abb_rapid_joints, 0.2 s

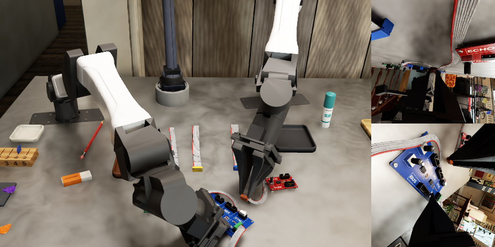R joints 21 65 44 43 45 21, 537 26 16, 6 79 -61, -24 61 75, 0. L joints 24 17 119 -3 76 -13, 467 88 24, 55 -50 -67, 68 73 0, 14. Camera 1047 -132 550, -85 14 -52, 16 99 0
T_ROB_R: MoveAbsJ [21.1,64.9,43.6,42.7,44.6,20.8], vmax, fine, tool0;
T_ROB_R: g_MoveTo 0.0;
T_ROB_L: MoveAbsJ [23.6,17.3,119.0,-2.9,75.9,-13.2], vmax, fine, tool0;
T_ROB_L: g_MoveTo 14.3;

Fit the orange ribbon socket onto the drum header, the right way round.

T_ROB_L: MoveAbsJ [23.6,18.4,119.1,-3.6,76.0,-13.1], vmax, fine, tool0;
T_ROB_L: g_MoveTo 12.5;
